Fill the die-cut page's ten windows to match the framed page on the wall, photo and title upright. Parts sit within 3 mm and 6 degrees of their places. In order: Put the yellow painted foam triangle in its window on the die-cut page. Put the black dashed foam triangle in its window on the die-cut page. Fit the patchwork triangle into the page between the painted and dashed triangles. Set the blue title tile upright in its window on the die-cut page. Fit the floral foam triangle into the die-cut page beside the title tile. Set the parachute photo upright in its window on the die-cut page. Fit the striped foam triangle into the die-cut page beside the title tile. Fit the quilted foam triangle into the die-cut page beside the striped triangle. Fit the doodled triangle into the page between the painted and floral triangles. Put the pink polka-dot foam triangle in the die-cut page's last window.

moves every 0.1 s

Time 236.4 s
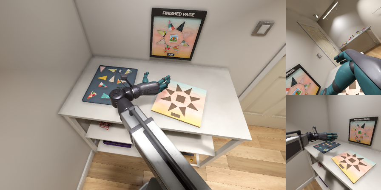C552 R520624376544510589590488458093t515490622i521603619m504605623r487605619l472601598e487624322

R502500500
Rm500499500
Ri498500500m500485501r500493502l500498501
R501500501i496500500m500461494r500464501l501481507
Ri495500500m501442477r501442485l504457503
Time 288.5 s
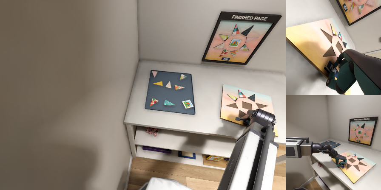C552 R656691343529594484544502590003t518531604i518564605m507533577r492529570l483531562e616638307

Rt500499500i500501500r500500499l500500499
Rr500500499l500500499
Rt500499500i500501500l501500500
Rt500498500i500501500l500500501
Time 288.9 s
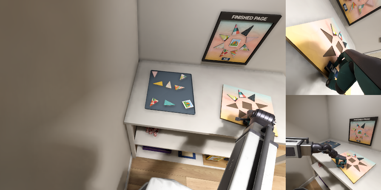C552 R656691343529594484544502590005t518530604i518566605m507534578r492529569l482531561e616638307

Rt500497500i500503500
Rt500496500m500500501r500500501l500500502
Rm500501505r500501503l501500504
Ri499501500m499502507r500502504l501500505
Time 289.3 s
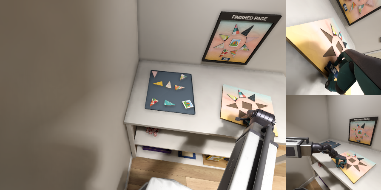C552 R656691343529594484544502590010t518526604i518569605m507534579r492530571l482530563e616638307

R500501501m499502507r500502504
R497501501m500501503r499501503
R495500501m500501503r499500502l500501503
R496500499r500500502
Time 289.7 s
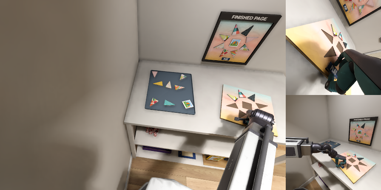C552 R655691343529594484544502590012t518526604i517569605m507535585r491531576l482530567e615638307

R499500498r500500502
R501500498l500501502
R501500497
R501500497l500501502
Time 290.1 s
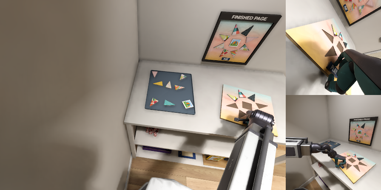C552 R654691342529594484544502590012t518526604i517569605m506536587r491531578l482531569e614638305

R501500498
R501501499
R501500500
R501497502
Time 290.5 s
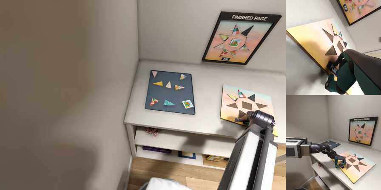C552 R654691341529594484544502590012t518526604i517569605m506536587r491531578l482532570e614638305

R501494502
R502490498
R503488493
R503492494
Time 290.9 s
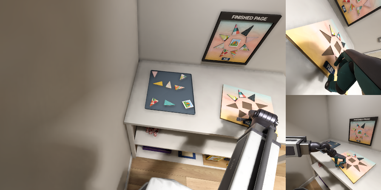C552 R655688340529594484544502590012t518526604i517569605m506536587r491531578l482532570e615635304

hold
R501500501
hold
hold
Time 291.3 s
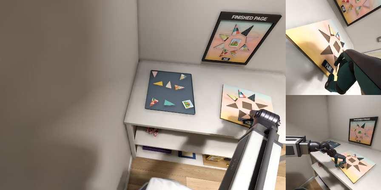C552 R655687339529594484544502590012t518526604i517569605m506536587r491531578l482532570e615634303

hold
R484492509500495501500t499497500i499504500
R467485519500490502500t499494501i499507500
R457489529500486503500t499494501i499507500
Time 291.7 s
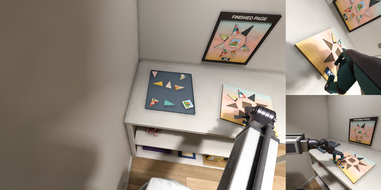C552 R646683345529595486534503594018t517522605i517574605m506536587r491531578l482532570e610631305

R452497536501484503500
R447501536501483503500
R444501532501483503500
R442500529501484503500
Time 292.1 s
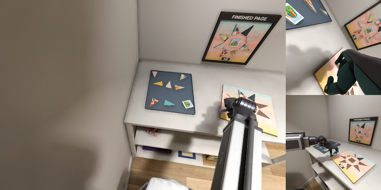C552 R625682359528596493513503599022t517519606i516577605m506536587r491531578l482532570e598630313

R442501526501484503500
R441501524501484503500
R440501522501485502500
R439500521501484502500
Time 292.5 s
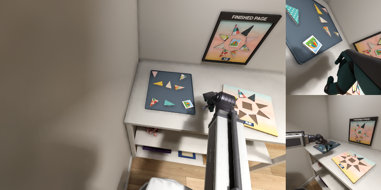C552 R596682371527596502487502599022t517519606i516577605m506536587r491531578l482532570e583630319

R438500520501484502500
R438501519501484501500
R439501517501484501500
R438501515501484501500
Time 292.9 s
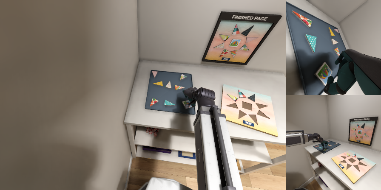C552 R569682379526596509464501593022t517519606i516577605m506536587r491531578l482532570e567631325

R437500512502484501500
R436500509502484501500
R436500506502483500500
R437500504502483500500
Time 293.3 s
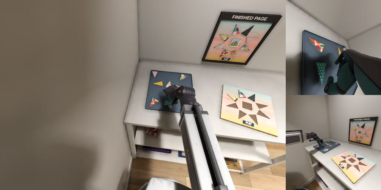C552 R540682383524596517442500581022t517519606i516577605m506536587r491531578l482532570e549631329

R439502503502484500500
R451510504501487499500
R466516506500490499500
R482512505
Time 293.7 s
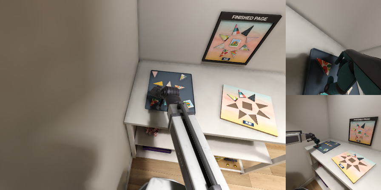C552 R521687385522595522429500570022t517519606i516577605m506536587r491531578l482532570e536634332

R495505502500498500500
hold
hold
R498506499500501501500
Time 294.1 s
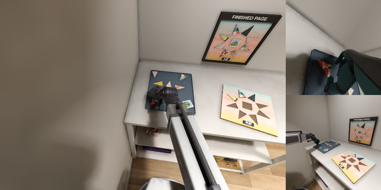C552 R520688385522595522428500570022t517519606i516577605m506536587r491531578l482532570e534635333

R495512498
R497513499501500501500
R500512500t500502499i500498500
R501509500t500504498i500495500
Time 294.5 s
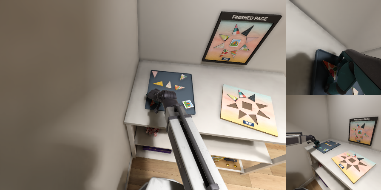C552 R519693385521595523429499570021t517520605i516576605m506536587r491531578l482532570e533640332

R501506500t500504498
Rt501505499i501495500
Rt501505500
Ri501495500
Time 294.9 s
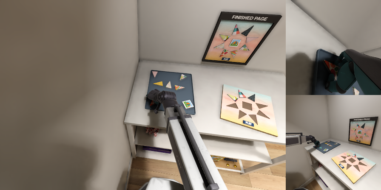C552 R519694385521595523429499570014t517526604i517573605m506536587r491531578l482532570e533641332

Rt500499500i500500501
Rt499500499i500497499m500500499r500500499l501500500
R502501500t500503499i501495499m500498496r500499496l501500497
R502500500t500504499i501494498l502499496
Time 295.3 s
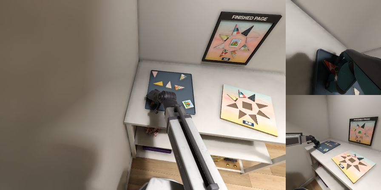C552 R519694385521595523429499570013t517525604i517572605m506535585r491531577l482532569e533641332

R502498500t501505499i501494499m500498496r500499496
R501496500i500496499m500498496r500499496l502500496
R501493501t500503499i500498500m500498496r500499496l501499496
R501486501i500499500m500499496r500499496l501500497
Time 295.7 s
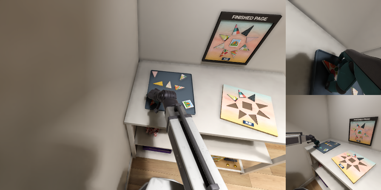C552 R519691385521595523428499570011t517525604i517571605m506532580r492530572l483531563e533639332

R501481500t500502499r500499496l500500499
R501486500m500501498r500500497
hold
hold
hold
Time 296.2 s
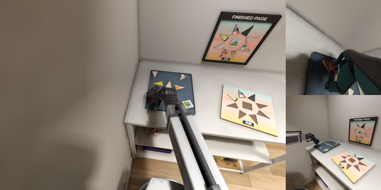C552 R519687385521595523428499570012t517525604i517571605m506533577r492530570l483531562e533635332

R522497497501500504500
R543495493502500509500
R555496490503500511500
R559499490504501510500
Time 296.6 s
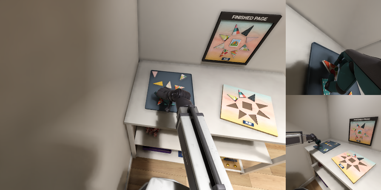C552 R534685382511596526429489570012t517525604i517571605m506533577r492530570l483531562e549636328

R561500490503501508500
R561500490503501505500t500503499i500497499
R561500490502502502500t500504499i500496499r500500498
R560501490500502499500i501495499m500500498r500500497l501500500
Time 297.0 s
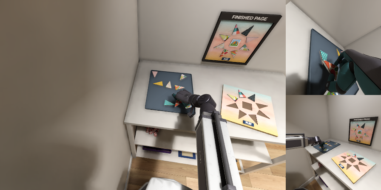C552 R560685377503595531432479570012t517525604i517571605m506533577r492530570l483531562e573638322

R559501489499502497500t501505498m500500497r500500496l501500498
R559500489499502497500i501495498m500499496l501500497
R559500490498503497500t501506498m500499496r500499496
R559500490498503496500t500506498i501494498m501500496r500500496l500500498
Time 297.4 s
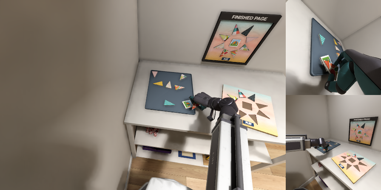C552 R585685372507595530433482572011t518525604i517570605m506533573r492529567l483531559e592638318

R559500490499502496500r500500496
R559501490499502496500
R559501490498503496500
R559500490497503495500
